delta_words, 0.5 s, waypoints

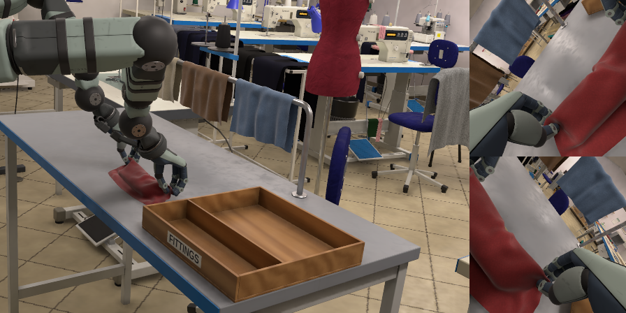R -107 503 1310, 3 100 2, 76 -3 65, 0, tips 13 37 102, 17 50 105, 3 49 104, -11 46 102. L -224 502 1476, 3 100 2, -85 4 -53, 0, tips 13 -37 103, 18 -48 105, 4 -47 105, -10 -44 102. Base. Camera 1354, 3 30 95, 100 -9 0

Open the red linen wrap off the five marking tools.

R right 6 up 15 away 2 tipaway 3 tipright 4t501507497i500495498m500498499r500500500 L right 1 up 14 away 3 tipaway 2 tipright 4t501491497i499508497m499502499r500501500 B500500500
